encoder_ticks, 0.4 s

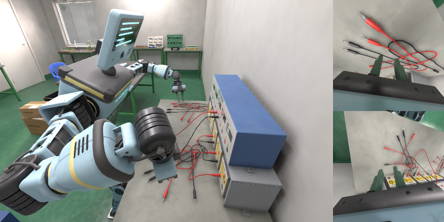R joints 131 73 -79 91 113 -104 3, 475 -429 1066, 3 34 -94, -38 88 30, 28. L joints 128 85 -112 97 118 -60 -65, 472 448 861, 23 -48 -85, 91 41 1, 32. Torso joints 378. Base. Camera 529 -728 1444, -13 85 -51, 99 14 -3
3541,2878,1152,3079,3329,870,2078,28,3503,3017,778,3156,3390,1367,1311,32,378,0,0,2048

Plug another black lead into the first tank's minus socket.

3541,2878,1152,3079,3328,870,2079,28,3465,3037,762,3201,3332,1471,1437,22,378,0,0,2048
